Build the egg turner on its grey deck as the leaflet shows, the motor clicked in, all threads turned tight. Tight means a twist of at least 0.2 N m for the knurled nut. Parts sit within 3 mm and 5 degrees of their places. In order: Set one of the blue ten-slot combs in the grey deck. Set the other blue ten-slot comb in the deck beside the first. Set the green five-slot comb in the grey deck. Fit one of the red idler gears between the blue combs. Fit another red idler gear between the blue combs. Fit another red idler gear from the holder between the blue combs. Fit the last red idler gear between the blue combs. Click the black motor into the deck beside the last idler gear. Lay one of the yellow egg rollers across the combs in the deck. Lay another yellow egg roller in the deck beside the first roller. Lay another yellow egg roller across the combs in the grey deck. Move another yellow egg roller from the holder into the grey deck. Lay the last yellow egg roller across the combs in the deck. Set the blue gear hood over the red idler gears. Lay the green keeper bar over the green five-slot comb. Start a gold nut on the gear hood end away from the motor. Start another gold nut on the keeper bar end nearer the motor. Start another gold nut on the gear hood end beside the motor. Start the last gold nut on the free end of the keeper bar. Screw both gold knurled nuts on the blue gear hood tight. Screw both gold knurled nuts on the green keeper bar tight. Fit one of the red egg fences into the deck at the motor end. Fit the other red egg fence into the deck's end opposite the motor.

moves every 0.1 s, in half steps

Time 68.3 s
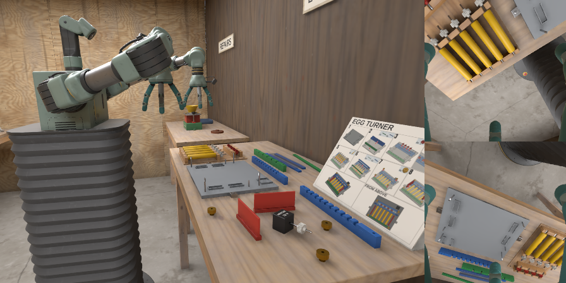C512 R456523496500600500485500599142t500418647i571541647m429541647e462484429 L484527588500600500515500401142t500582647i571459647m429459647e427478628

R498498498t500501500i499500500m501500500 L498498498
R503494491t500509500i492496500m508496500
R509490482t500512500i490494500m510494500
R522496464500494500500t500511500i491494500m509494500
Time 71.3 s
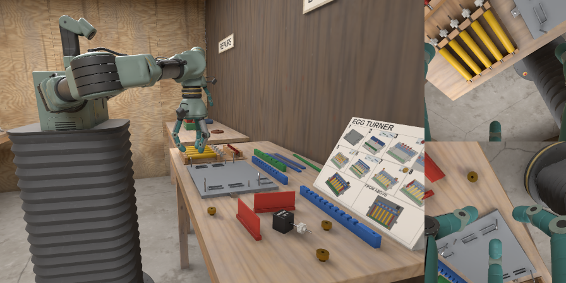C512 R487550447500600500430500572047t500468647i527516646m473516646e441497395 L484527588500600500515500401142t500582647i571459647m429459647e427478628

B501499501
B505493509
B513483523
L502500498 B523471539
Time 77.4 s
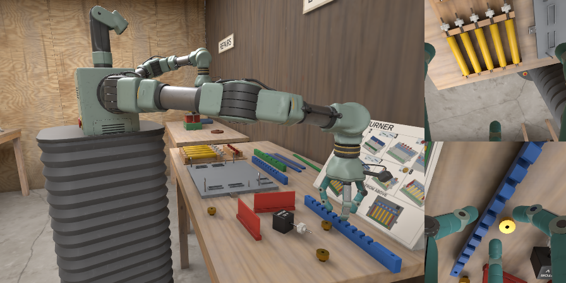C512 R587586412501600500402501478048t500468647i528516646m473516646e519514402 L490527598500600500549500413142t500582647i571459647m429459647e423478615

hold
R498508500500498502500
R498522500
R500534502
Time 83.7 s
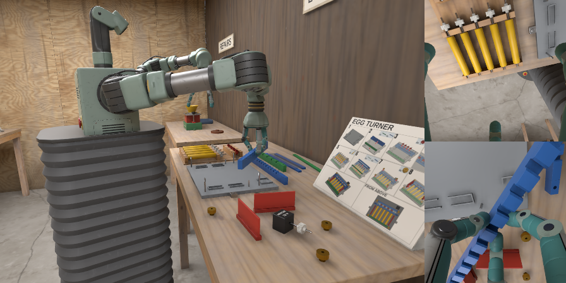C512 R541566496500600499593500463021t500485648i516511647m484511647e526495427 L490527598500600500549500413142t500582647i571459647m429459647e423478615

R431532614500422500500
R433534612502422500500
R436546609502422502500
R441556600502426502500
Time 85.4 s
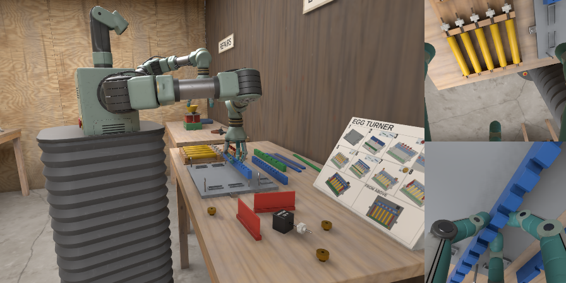C512 R526583523500600499597501524021t500485648i516511647m484511647e528504456 L490527598500600500549500413142t500582647i571459647m429459647e423478615

R501504496502498502500
hold
R499502496
hold
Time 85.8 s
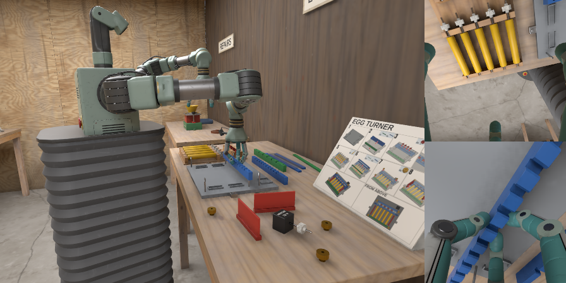C512 R526584523499600500597501525021t500485648i516511647m484511647e528505456 L490527598500600500549500413142t500582647i571459647m429459647e423478615

R500502498
R500502498
R500506498
R498506498
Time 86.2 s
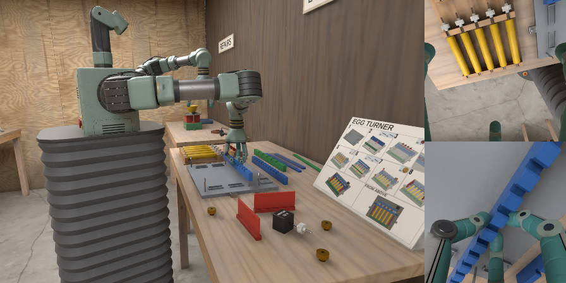C512 R526585523499600500597501525021t500485648i516511647m484511647e528505455 L490527598500600500549500413142t500582647i571459647m429459647e423478615

R498508498
R498508498
R498508498
hold
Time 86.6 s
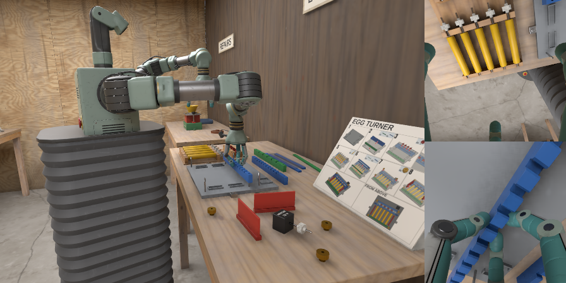C512 R526587523499600500597501525020t500485648i516511647m484511647e528507456 L490527598500600500549500413142t500582647i571459647m429459647e423478615

hold
hold
hold
R500514498
R500528498
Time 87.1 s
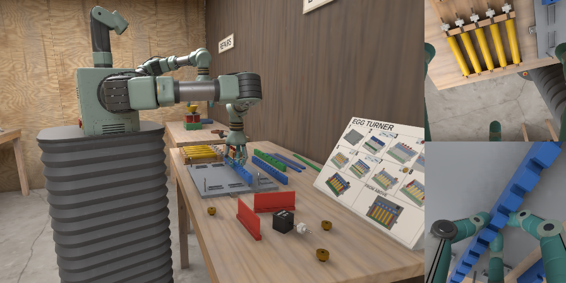C512 R526588523499600500597501525020t500485648i516511647m484511647e528507456 L490527598500600500549500413142t500582647i571459647m429459647e423478615

R500530498
R498522498
hold
hold
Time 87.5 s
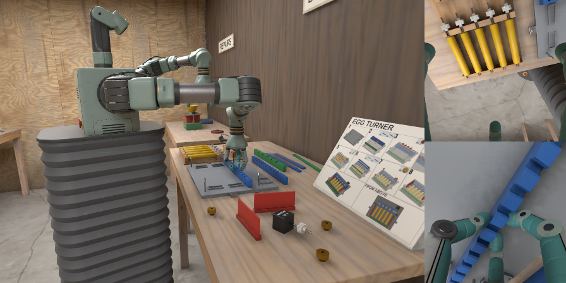C512 R526592523499600500597501525020t500485648i516511647m484511647e528510456 L490527598500600500549500413142t500582647i571459647m429459647e423478615

hold
Rt500501499i500498500m500499500
Ri500499500
Rt500499500i501500500m499500500
Rt500499500i502501500m498501500
R500500498t500498500i503501500m497501500
Rt500497500i504502500m496502500
Rt500490499i508503499m492503499
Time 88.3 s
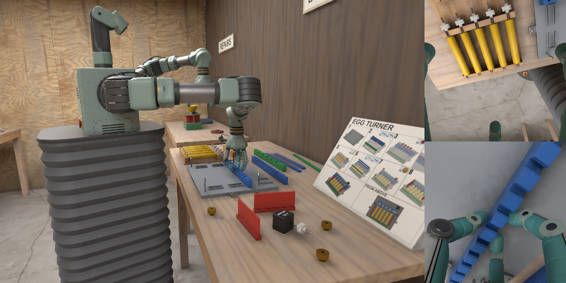C512 R526592523499600500597501525028t500481648i519513648m481513647e528510456 L490527598500600500549500413142t500582647i571459647m429459647e423478615

Rt500492499i506501499m494502499
Ri502499500m498499500
Rt500499499i499498500
hold
Rm501499500
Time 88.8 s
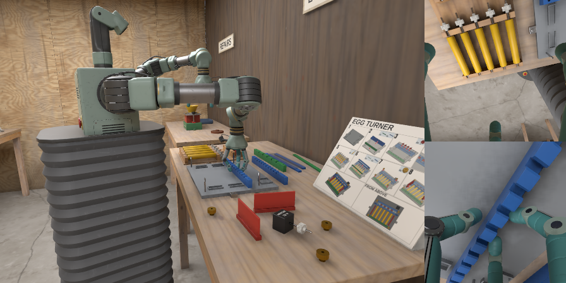C512 R526592523499600500597501525037t500474646i523513647m477513647e528510456 L490527598500600500549500413142t500582647i571459647m429459647e423478615

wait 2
R498480498 L503498504500502500500t500492500i493504500m507504500
R497460494 L510502510500508500500t500488500i489506500m511506500
R494438479500510500500 L518524519500520500500t500489500i490506500m510506500
R488426455500520500500 L523552524500532500500t500491500i491505500m509505500
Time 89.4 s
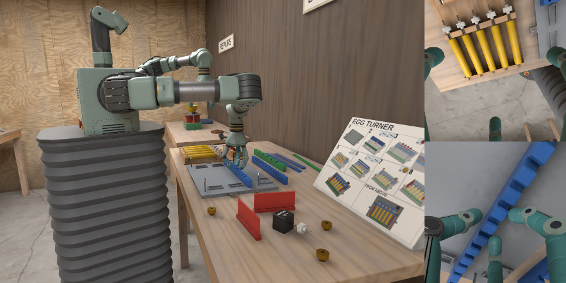C512 R526587522499600500597501525037t500474646i523513647m477513647e528507455 L492528600500600500545500411126t500571647i561465647m439465647e424479615

R482426424500534500500 L528584530500546500500t500494500i490506500m510506500
R476430399500542500500 L533600535500554500500t500495500i490506500m510506500
R472436381500550500500 L533606535502556500500t500495500i491505500m509505500
R471438375500552500500 L530600533502552498500t500493500i490506500m510506500
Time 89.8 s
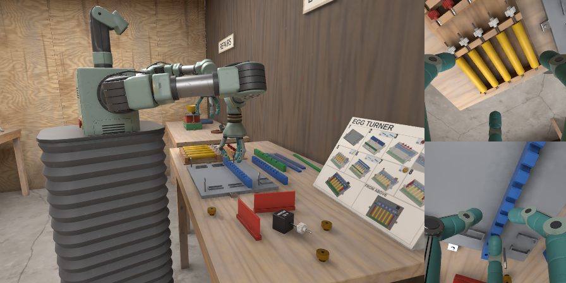C512 R523576508499600501600501504037t500474646i523513647m477513647e528500440 L497543605499600500520500402104t500564647i551471647m449471647e428486615

R469440373500552500500 L520570523502538498500t500492500i490506500m510506500
R469442373498552498500 Lt500492500i490506500m510506500
R469442373498552498500 Lt500492500i490506500m510506500
R469442373498554500500 Lt500492500i490506500m510506500
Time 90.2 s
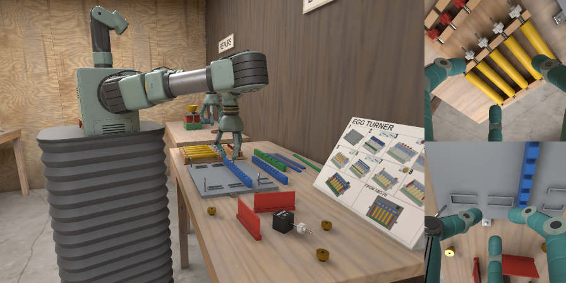C512 R518566488500600501597500474037t500474646i523513647m477513647e524496419 L500552608500600500503500400081t500554647i539477647m461477647e430491615

R469444373498554500500 Lt500491500i489506500m511506500
R470450379498550500500 Lt500490500i495503500m505503500
R475474397498540500500 Lt500488500i495503500m505503500
R479496418498530500500 Lt500488500i497502500m503502500
